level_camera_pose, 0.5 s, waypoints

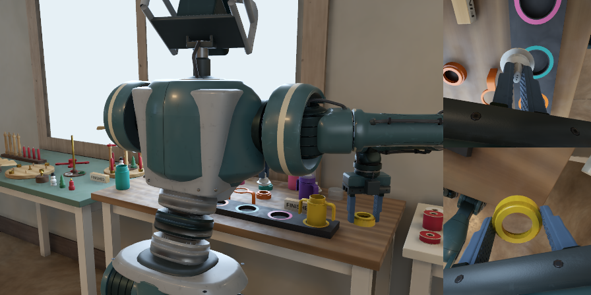R 380 385 976, 0 100 1, 100 0 7, 58. L 142 342 1259, 1 100 1, -73 1 -69, 11. Base. Camera 483, 0 19 98, 100 0 0
R595596494500600501600500507058 L536585565501600501427501431011 B500500500

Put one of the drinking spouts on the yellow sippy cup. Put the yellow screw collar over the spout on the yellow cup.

R595599493500600500600500508050 L562579542501600501441501420007
